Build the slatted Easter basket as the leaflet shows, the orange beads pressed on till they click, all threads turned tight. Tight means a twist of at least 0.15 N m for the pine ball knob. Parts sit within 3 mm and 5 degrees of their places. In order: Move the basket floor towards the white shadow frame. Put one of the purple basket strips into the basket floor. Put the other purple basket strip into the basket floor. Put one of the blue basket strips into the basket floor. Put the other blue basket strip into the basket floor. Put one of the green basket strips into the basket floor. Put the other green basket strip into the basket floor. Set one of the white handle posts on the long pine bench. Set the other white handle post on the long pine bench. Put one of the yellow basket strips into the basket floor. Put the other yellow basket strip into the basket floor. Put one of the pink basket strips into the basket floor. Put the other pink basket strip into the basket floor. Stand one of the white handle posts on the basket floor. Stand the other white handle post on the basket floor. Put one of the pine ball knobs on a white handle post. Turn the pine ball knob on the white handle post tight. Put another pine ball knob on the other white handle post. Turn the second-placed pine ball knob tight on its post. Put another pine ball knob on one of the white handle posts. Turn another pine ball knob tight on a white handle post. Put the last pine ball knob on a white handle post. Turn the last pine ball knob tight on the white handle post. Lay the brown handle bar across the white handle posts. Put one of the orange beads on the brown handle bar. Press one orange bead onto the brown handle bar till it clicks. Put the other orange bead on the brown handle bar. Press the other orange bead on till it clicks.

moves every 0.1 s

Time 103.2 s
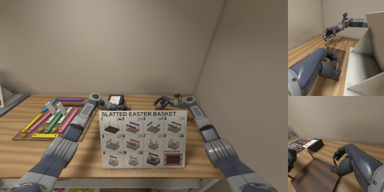C538 R523635393422561489478490597024t515527624i523565625m506566625r490540566l478539560e573606296 L474635361548574452420514441020t515470625i524434625m507435625r490460566l479461560e421604295 E500537

R500499499t500504500i500495500m500496500 Lt500495500i500505500m500505500
Ri500495500m500496500 Lt500495500i500505500m500505500
Rt500504500i500495500m500496500 Lt500494500i500505500m500505500
Rt500504500i500495500m500495500 Lt500494500i500505500m500506500
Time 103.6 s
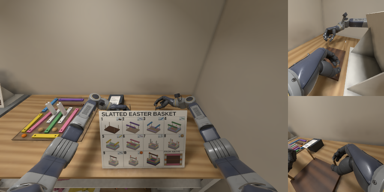C538 R523635393422561489478490597015t515531624i524560625m506561625r490540566l478539560e573606296 L474635361548574452420514441009t515464625i524440625m507441625r490460566l479461560e421604295 E500537

Rt500504500i500495500m500495500 Lt500499499i500505500m500506500
Rt500504500i500495500m500495500 Li500505500m500506500
Rt499504500i500494500m500495500 Li500505500m499501500
Rt499504500i500499499m500495500 Lt500497499i500502500m499502499
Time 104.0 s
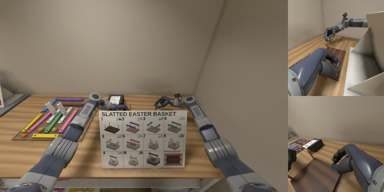C538 R523635393422561489479489597005t515536624i524555626m506555625r490540566l478539560e573606296 L474635361548574452420514441004t515465624i524446626m507446626r490460566l479461560e421604295 E500537

Rt500504500m500497500 Lt501486496i499504498m499506497r500500498l500500499
R500498497t501509497i498493498m500496498r500500499l501500499 L500498498t502478492i498507496m499510495r500500497l500500497
R500496498t502518493i497487496m500492495r500500497l501500497 L500496498t502479492i498508496
R500493498t502519492m499491494 L500493499t502479492m500510495r500500497l501500497
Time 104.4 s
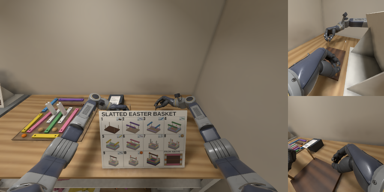C538 R523635393422561489479490597002t515537624i524554626m506554625r490540565l479539559e573606296 L474635361548574452420514441000t516462624i524447625m505447625r491460564l479461557e421604295 E500537

R500490498t502520492i497487495m499490495r500500497l501500497 L500491499t502477490i497510496m500511494r500500497l501500497
R500489498t503522491i497486495m499490495r500500497l501501497 L500490498t502474488i497511495m499512493
R500490498t503525489i497485494m500489495 L500490498t502473488m498513493r499500497l500500498
R500492498t504528487i496484493m500489494r500500497l500500498 L500491499r499500497l500500498
